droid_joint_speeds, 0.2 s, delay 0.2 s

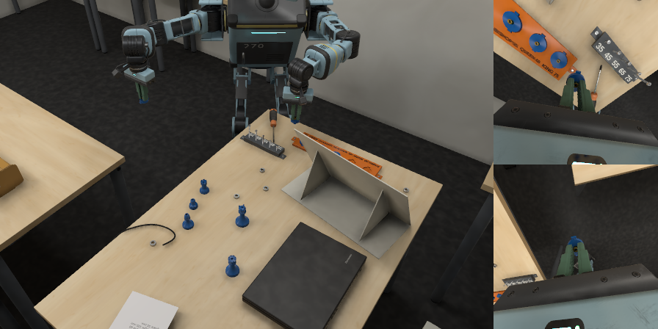R joints 135 45 -76 49 -100 111 39, 623 -484 966, 0 -1 -100, -59 -81 1, 9. L joints 132 15 -92 64 -83 93 40, 633 96 873, 0 0 -100, -16 -99 0, 9. Torso joints 284. Base. Camera 1983 -129 1898, -73 2 -69, 2 100 0

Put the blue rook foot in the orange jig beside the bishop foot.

[0.00, 0.01, 0.00, 0.01, 0.00, 0.00, 0.01, 1.00, 0.00, 0.00, 0.00, 0.01, 0.00, 0.00, 0.01, 1.00, 0.000, -0.016, 0.020, -0.01]
